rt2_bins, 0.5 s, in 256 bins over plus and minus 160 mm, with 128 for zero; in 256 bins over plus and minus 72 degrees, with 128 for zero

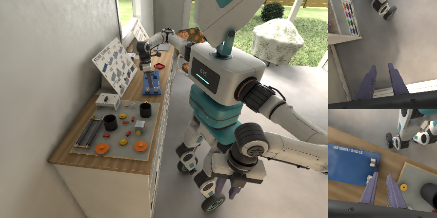R 260 -366 100, -15 5 -99, 32 95 0, 23. L 339 430 177, 0 0 -100, -82 57 0, 32. Base. Camera 643 587 750, -35 -68 -64, -90 44 2

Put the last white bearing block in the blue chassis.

0 209 166 124 125 119 139 167 128 128 128 128 128 128 190 128 128 128
